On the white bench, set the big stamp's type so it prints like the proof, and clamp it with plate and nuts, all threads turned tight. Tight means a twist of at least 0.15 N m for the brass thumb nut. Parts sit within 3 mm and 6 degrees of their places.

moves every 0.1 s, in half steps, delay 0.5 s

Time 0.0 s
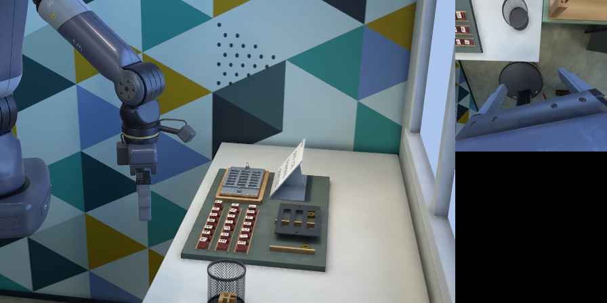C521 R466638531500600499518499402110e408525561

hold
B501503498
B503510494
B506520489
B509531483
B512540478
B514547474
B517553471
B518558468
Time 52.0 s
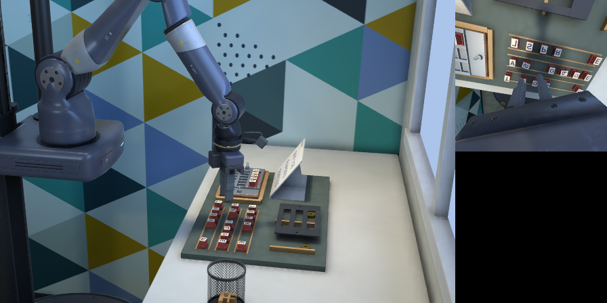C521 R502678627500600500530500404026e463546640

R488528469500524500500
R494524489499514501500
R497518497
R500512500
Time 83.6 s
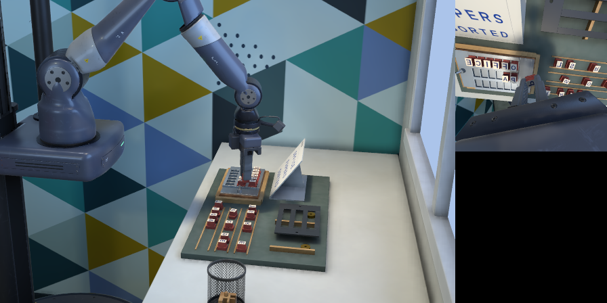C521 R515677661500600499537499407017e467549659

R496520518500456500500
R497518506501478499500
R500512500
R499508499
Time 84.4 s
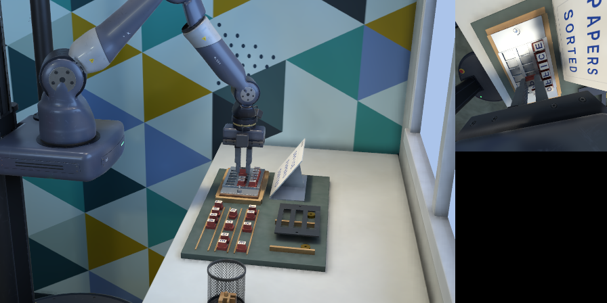C521 R514681679500600500599500486017e469552671

hold
hold
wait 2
R500502497
R500504494499498501500
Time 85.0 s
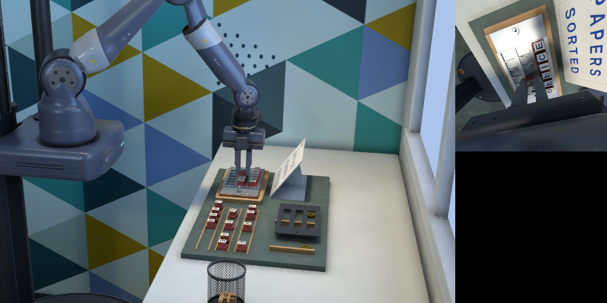C521 R514683679500600500599500485017e469553672

R499506493
R499504496
R499498499
R497498497
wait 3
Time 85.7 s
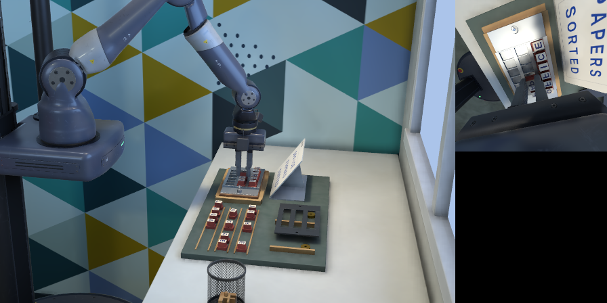C521 R514684679500600499599500486017e470554671

hold
R497496497
R497494497
R497494497
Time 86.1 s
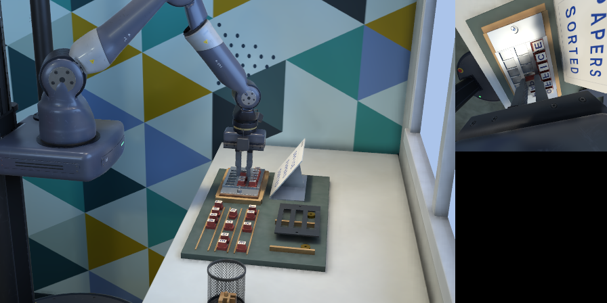C521 R514683679500600499599500486017e470553671

R499494499
hold
hold
R499498499
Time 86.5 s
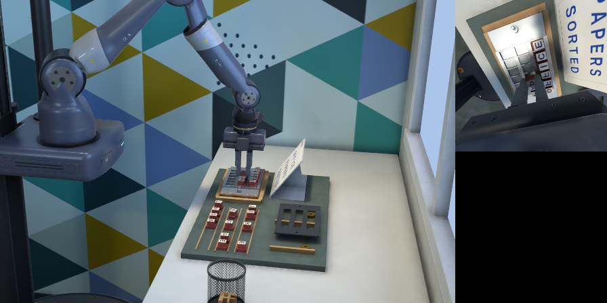C521 R514683678500600499599500486017e470553671

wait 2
R499500499
R499504496
R499506496
R497506497
R499498499
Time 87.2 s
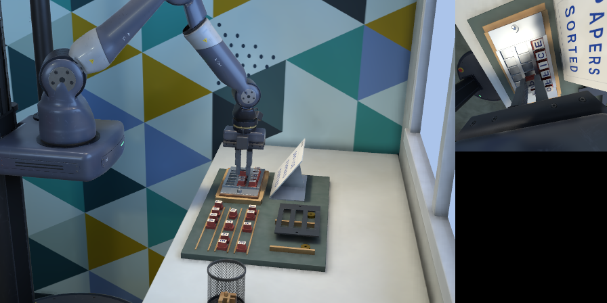C521 R514682678500600499599500486017e469553671

hold
hold
hold
hold
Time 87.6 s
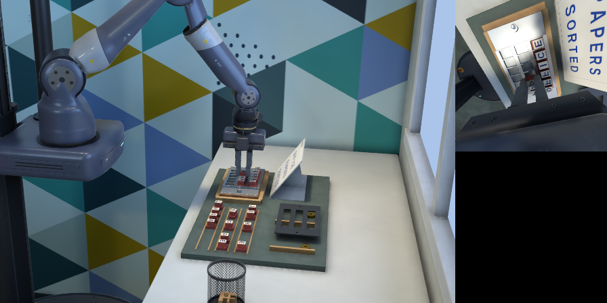C521 R514683678500600499599500486017e470553671

hold
R497500497
hold
R497502497
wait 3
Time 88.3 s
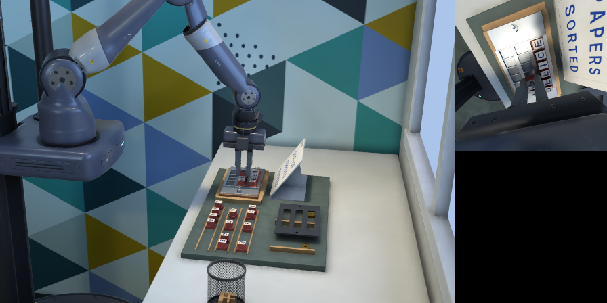C521 R514683678500600499599500486017e470553671

R499504499
hold
R497504497
R497504497
R497502497
hold
R499502499
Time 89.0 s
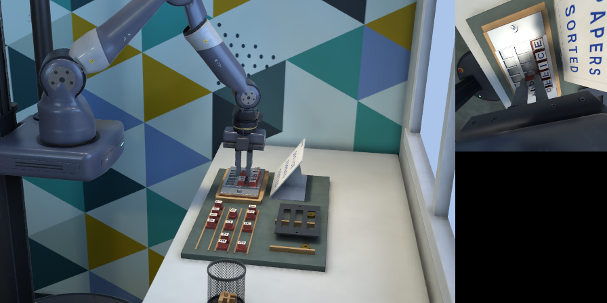C521 R514683678500600499599500486017e470553671

hold
hold
R496502496500502500500
hold
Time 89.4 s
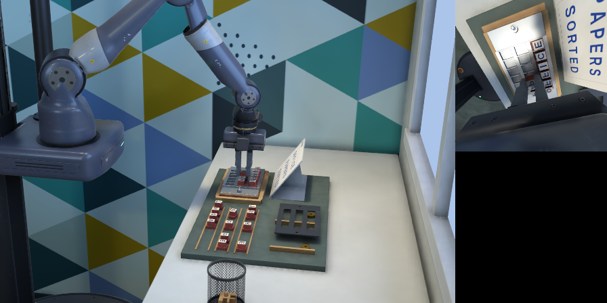C521 R514683678500600499599500486017e470553671

hold
R499502496
R500502497
hold
R499502499
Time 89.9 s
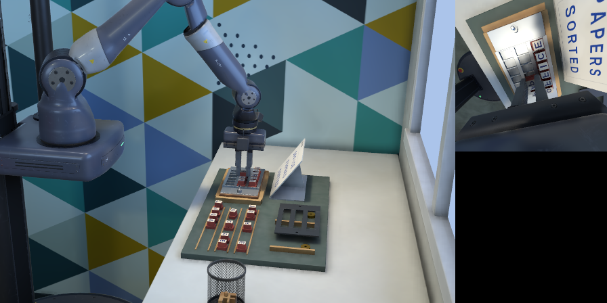C521 R514683678500600499599500485017e470553671

hold
R500504497
R499502496
R499502493
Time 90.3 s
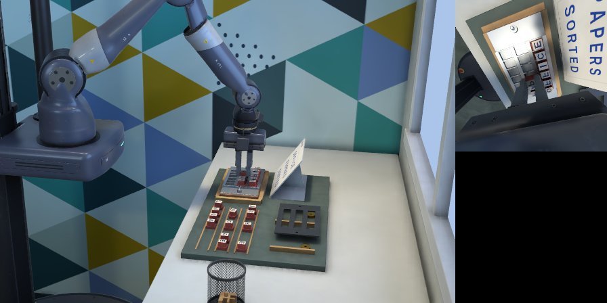C521 R514683678499600499599501485017e470553671

hold
R497504492
R497504492499500499500
R494502492
R494502494
R494504497
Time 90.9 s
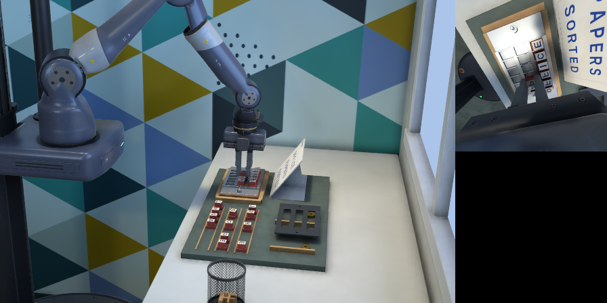C521 R514683678499600500599501485017e470553671

R496504499
R497502500
R499502501
R499502501
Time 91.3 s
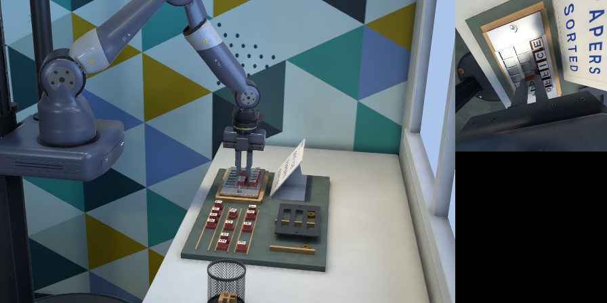C521 R514683678500600500599500485017e470553671

R499502499
hold
R497504497
hold
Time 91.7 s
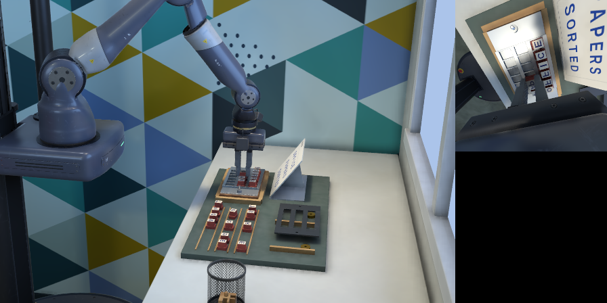C521 R514683678500600499599500485017e470553671

R497502497
hold
R499502499
hold
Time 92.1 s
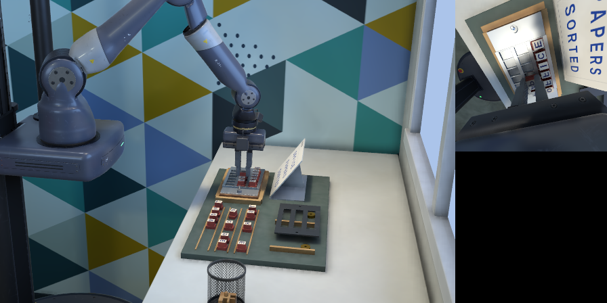C521 R514683678500600499599500485017e470553671

R496502499
hold
R496502501
hold
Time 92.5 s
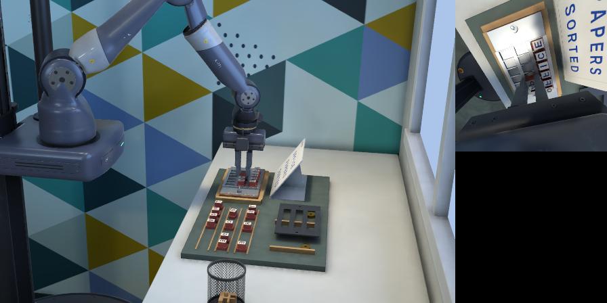C521 R514683678500600499599500485017e470553671

R499502501
R500502503
hold
R501502499
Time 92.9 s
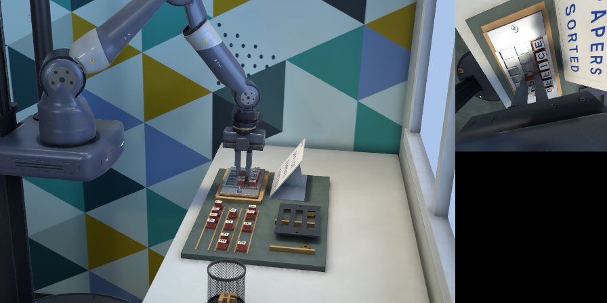C521 R514683678500600499599500485017e470553671

R501502496
R501502496
R501502496
R501502496
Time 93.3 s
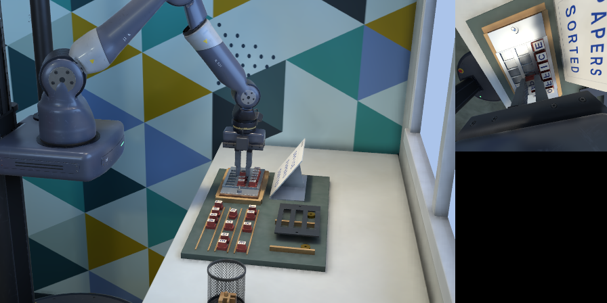C521 R514683679500600499599500485017e470553672

R503502494
R504502496
R503502497
R503502494
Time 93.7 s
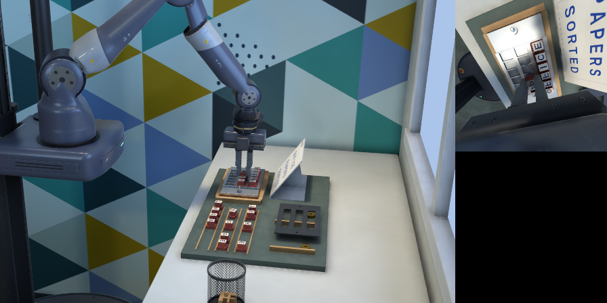C521 R515683679499600499599500485017e470554672

hold
R501502496
R496502496
R494502494
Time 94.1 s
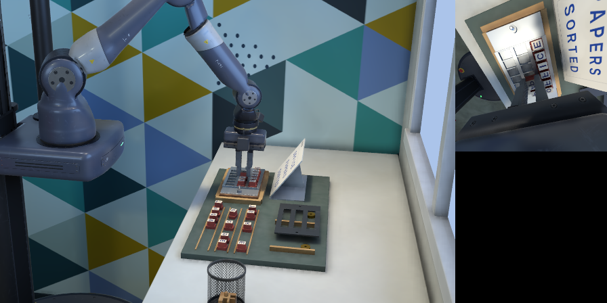C521 R515683678499600499599501485017e470554671

R490502496
R487502496
hold
R494504497
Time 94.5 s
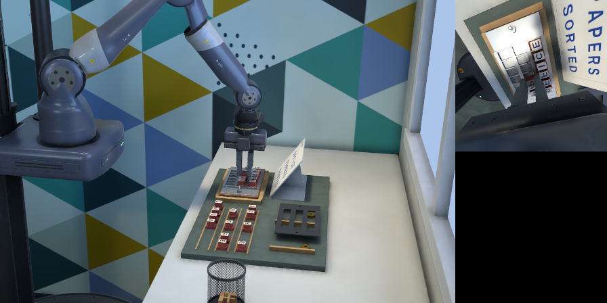C521 R515683678500600499599500485017e470554671

R496504499
R497502500499498501500
R497502500
hold
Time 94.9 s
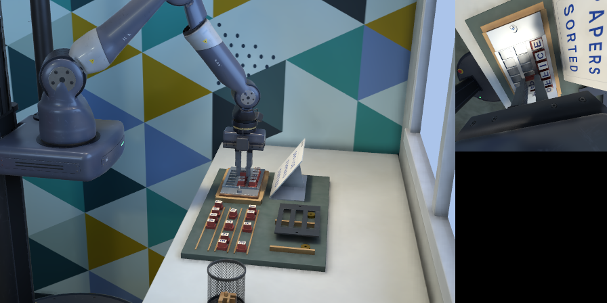C521 R514683678500600499599500485017e470553671

R499502501
R497502500
hold
R496502501
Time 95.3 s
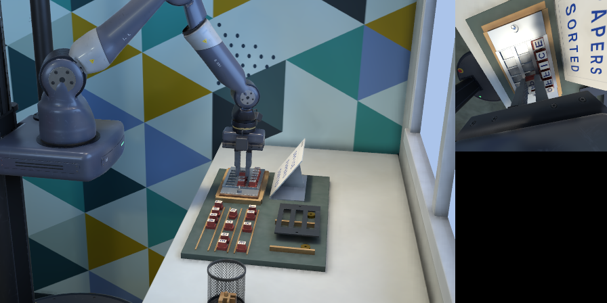C521 R514683678500600499599500486017e470553671

R494502503
hold
R496502501
R497502503
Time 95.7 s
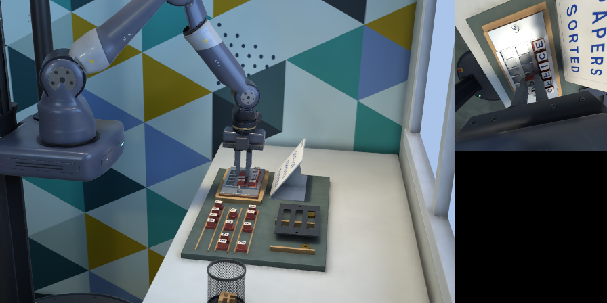C521 R514683678500600498599500486017e470553672

hold
R497502503
R499502501
R501502499
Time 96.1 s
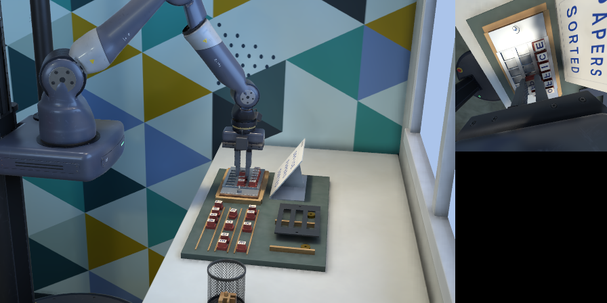C521 R514683679500600498599499486017e470553672

R497502500
hold
hold
hold
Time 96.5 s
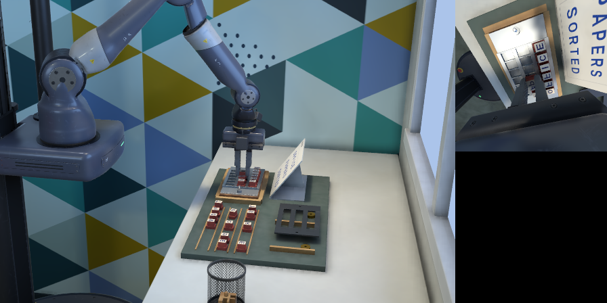C521 R514683679500600498599500486017e470553672

hold
hold
R499504499
hold
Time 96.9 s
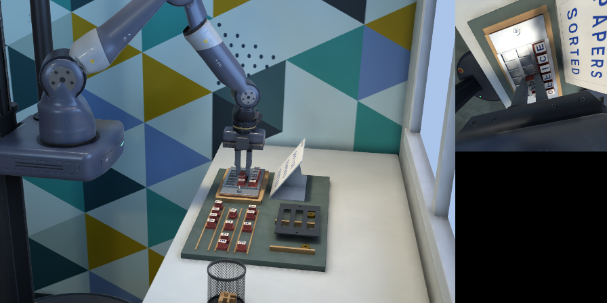C521 R514683679500600499599500486017e470553672

R497502497
R500502497
R501502496
R504502493
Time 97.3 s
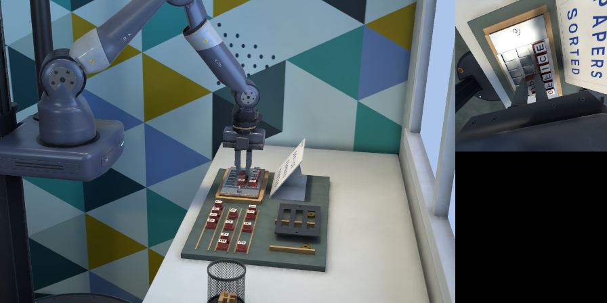C521 R514683679500600499599500486017e470553672

R504502493
R503502491
R501502490
hold
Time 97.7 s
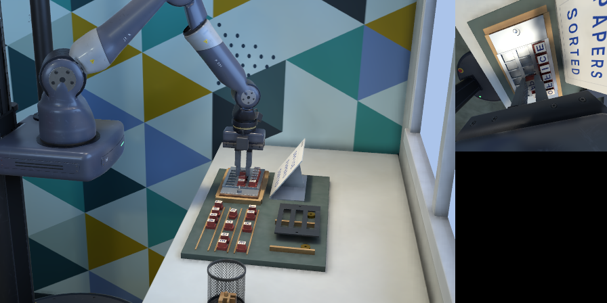C521 R514683679500600499599500486017e470554672

R500502497
R500502500501502499500
R499502501
hold
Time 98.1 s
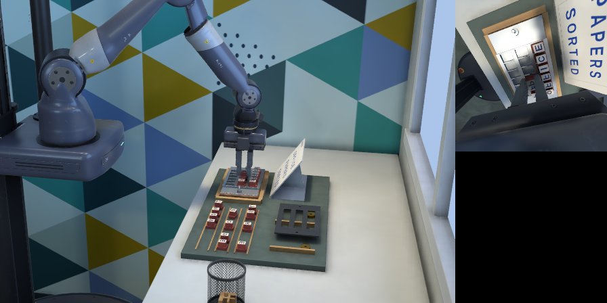C521 R515683679499600499599501486017e470554672

hold
R497502500
R499502499
R499502496
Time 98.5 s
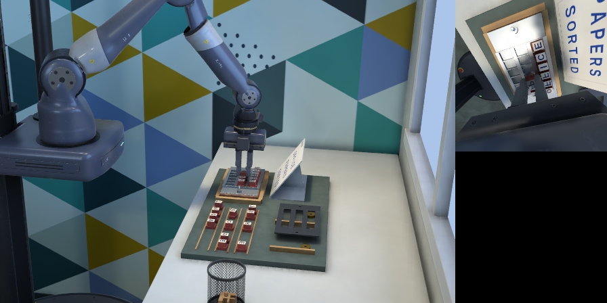C521 R514683678499600499599501485017e470554671

R499502493
R497502494
R496502496
hold
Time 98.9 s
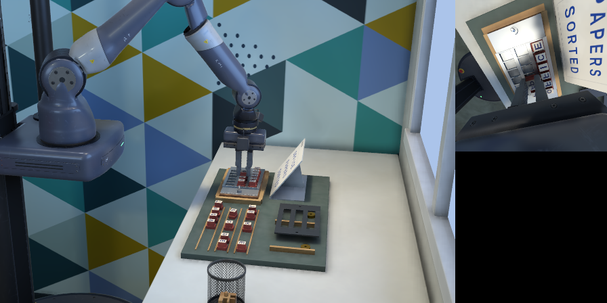C521 R514683679499600499599500485017e470554672

hold
R494502497
R491502497
hold
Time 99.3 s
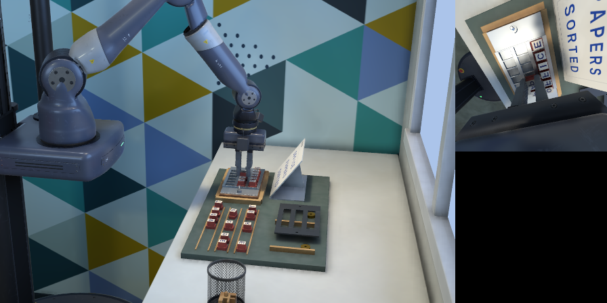C521 R514683678499600499599500485017e470553671

R491502497499502501500
R490502499
R489504500
R490504502
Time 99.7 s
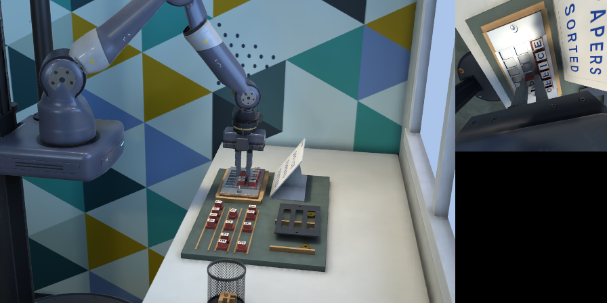C521 R514683678500600499599500485017e470553671

R490502502
R493504501500498503500
R494504500
R497502500
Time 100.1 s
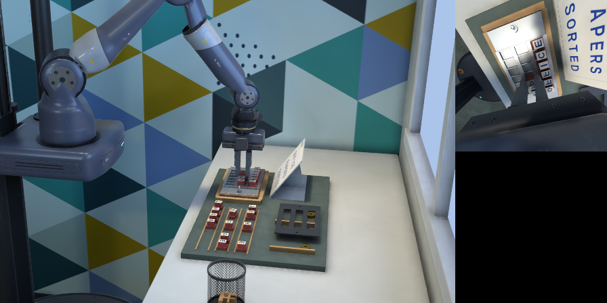C521 R514683678500600499599499484017e470553671

R499502499501498501500
hold
R499502499
hold
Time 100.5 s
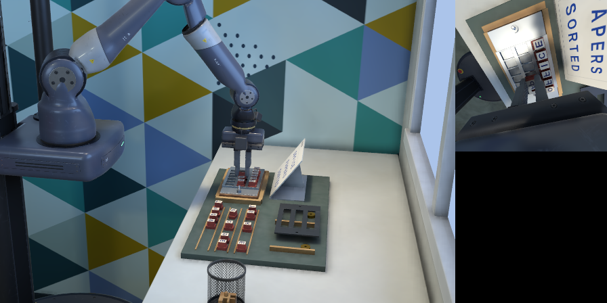C521 R514683678500600498599499485017e470553672

R500502503
R501502501
hold
R503502497
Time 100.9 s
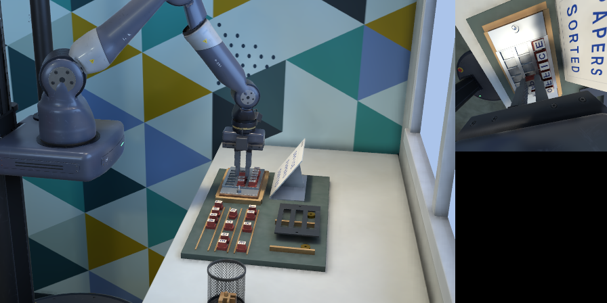C521 R514683678500600499599500486017e470553672

hold
R501502499501504499500
R501502499
R501502499500498500500
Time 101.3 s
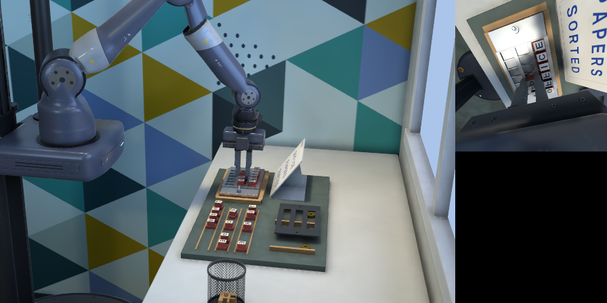C521 R514683679499600499599501486017e470553672

R501502499499492499500
R500502497
R501502499501500499500
R501502499501506499500
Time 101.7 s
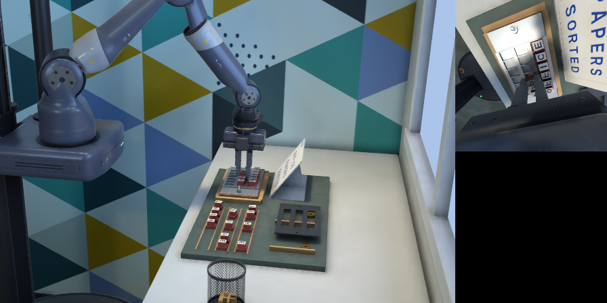C521 R514683678499600499599501484017e470553671

hold
R500502497
R499502499501494499500
R499502501
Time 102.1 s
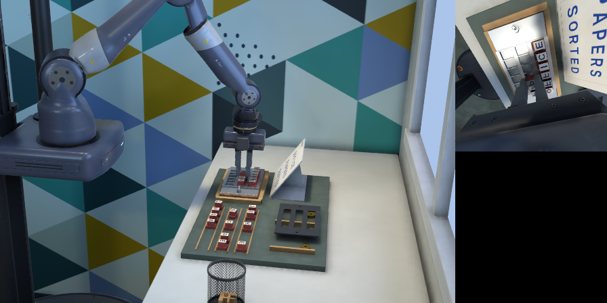C521 R514683678499600498599501487017e470554672

R500502500500498500500
R499500499500506500500
R497502500
R499502501
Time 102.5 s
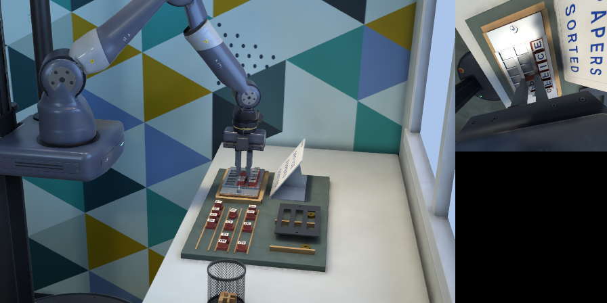C521 R514683678499600499599501486017e470553671

R500502500500496500500
R499502499500492500500
R499502499500496500500
R500502497500504500500
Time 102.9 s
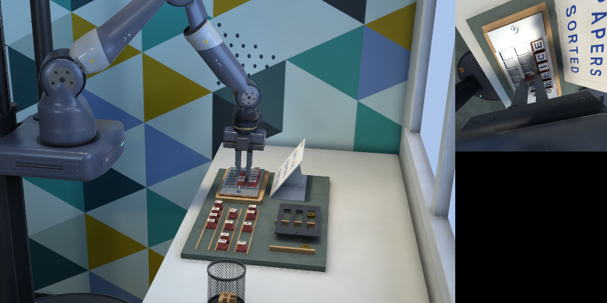C521 R514683678499600499599500485017e470553671

R500502497501508499500
R500502497
R500502497500496500500
R500502497500492500500
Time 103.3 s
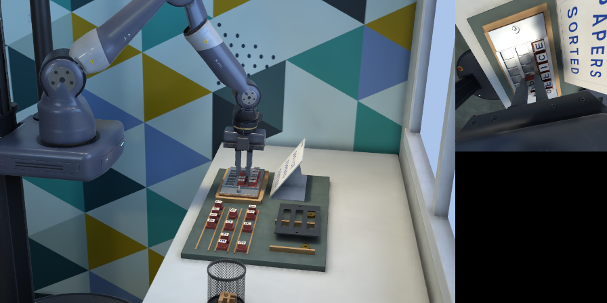C521 R514683678499600499599501488017e470553672

hold
R499502499500502497500
R499502499500508497500
hold
